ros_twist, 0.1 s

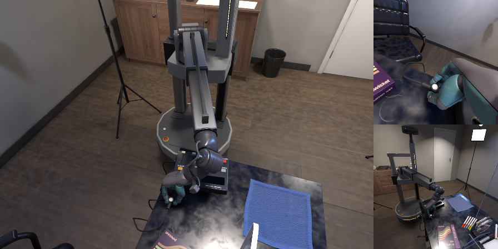R 860 185 44, 37 -1 -93, -3 -100 0, 15, tips 15 31 122, 24 59 122, 6 63 123, -9 31 78, -18 32 70. Camera 1175 375 814, -65 -24 -72, -32 95 -3

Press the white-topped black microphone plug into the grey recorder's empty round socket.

twist: {linear: {x: 0.000, y: 0.000, z: 0.000}, angular: {x: 0.00, y: 0.00, z: 0.00}}
gripper: {position: 0.017}
thumb: {thumb_x: 0.000, thumb_y: 0.000, thumb_z: 0.000}
index: {index_x: 0.000, index_y: 0.000, index_z: 0.000}
middle: {middle_x: 0.000, middle_y: 0.012, middle_z: 0.001}
ring: {ring_x: 0.000, ring_y: 0.000, ring_z: 0.000}
little: {little_x: 0.000, little_y: 0.000, little_z: 0.000}
